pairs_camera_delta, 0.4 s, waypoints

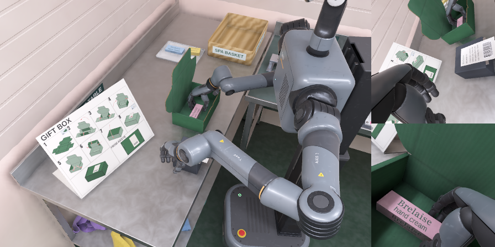R 62 -79 1527, -1 78 62, -94 -22 27, 45, tips 17 16 124, 26 78 125, 6 78 125, -15 78 121. L -41 142 1075, -24 72 65, 31 70 -65, 31, tips 17 -23 124, 26 -70 125, 6 -70 124, -15 -70 121. Base. Camera 1099, 0 -67 -74

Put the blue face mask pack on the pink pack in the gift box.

R: position x=+5 y=-58 z=-53 rotation rx=+0.3 ry=+0.9 rz=+1.2 grip=+1 thumb thumb_x=+0 thumb_y=+0 thumb_z=+0 index index_x=+0 index_y=+1 index_z=+0 middle middle_x=+0 middle_y=+0 middle_z=+0 ring ring_x=+0 ring_y=+0 ring_z=+0 | L: position x=+0 y=+0 z=+0 grip=+1 thumb thumb_x=+0 thumb_y=+0 thumb_z=+0 index index_x=+0 index_y=+1 index_z=+0 middle middle_x=+0 middle_y=+0 middle_z=+0 ring ring_x=+0 ring_y=-1 ring_z=+0 | base forward=+0 left=+0 turn_left=+0.0
